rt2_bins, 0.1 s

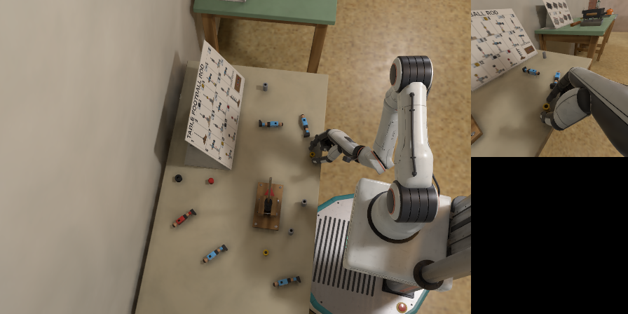R 335 -269 21, 59 26 -77, 41 -91 1, 15, tips 22 41 176, 22 92 178, 9 62 105, -14 57 93, -30 56 84. Base. Camera 404 454 1759, 12 -34 -93, -97 -25 -4

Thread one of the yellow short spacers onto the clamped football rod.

0 128 128 128 128 128 128 236 128 128 128 128 128 128 128 128 128 128 128 128 128 128 128 128 128 128
